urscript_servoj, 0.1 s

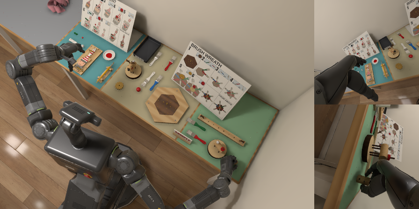R joints 131 129 -111 88 112 -42 -115, 299 -745 31, 51 -64 -57, 78 63 0, 16, tips 15 25 124, 15 68 126, 6 43 74, -10 40 66, -21 39 60. L joints 127 45 -59 107 -89 115 -120, 416 200 372, 0 0 -100, -100 0 0, 96, tips 15 12 123, 21 -106 124, 4 -106 125, -13 -107 122, -28 -104 102. Torso joints 179. Base. Camera -53 -426 1419, 35 14 -93, 37 -93 0
servoj([2.2783, 2.2487, -1.9352, 1.5289, 1.9626, -0.7271, -2.0122]) # right
rq_move(212) # right
set_thumb([0.015, 0.025, 0.124]) # right
set_index([0.015, 0.068, 0.126]) # right
set_middle([0.006, 0.043, 0.074]) # right
set_ring([-0.010, 0.040, 0.066]) # right
set_little([-0.021, 0.039, 0.060]) # right
servoj([2.2234, 0.7933, -1.0292, 1.8755, -1.5556, 2.0092, -2.0882]) # left
rq_move(0) # left
set_thumb([0.015, 0.012, 0.123]) # left
set_index([0.021, -0.106, 0.124]) # left
set_middle([0.004, -0.106, 0.125]) # left
set_ring([-0.013, -0.107, 0.122]) # left
set_little([-0.028, -0.104, 0.102]) # left
set_torso([0.179])
set_base([0.000, 0.000, 0.0000])

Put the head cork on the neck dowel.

rq_move(226) # right
set_thumb([0.015, 0.028, 0.124]) # right
set_index([0.015, 0.062, 0.126]) # right
set_middle([0.006, 0.043, 0.073]) # right
set_little([-0.021, 0.039, 0.059]) # right
set_base([0.000, 0.000, -0.0002])
